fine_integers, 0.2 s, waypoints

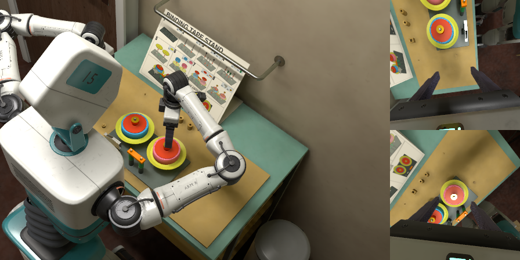R 422 -69 215, 1 1 -100, -82 -58 -1, 100. L 380 246 214, 0 0 -100, -100 -2 0, 99. Base. Camera -330 -642 1574, 49 31 -82, 65 -75 11
42157,-6950,21456,-27825,14399,-64,10039,38040,24569,21352,-22445,21978,25,9933,0,0,0

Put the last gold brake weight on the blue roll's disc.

42148,-7376,21193,-27881,14438,-75,10039,38053,24674,21158,-22433,21956,2,10327,0,-7,1
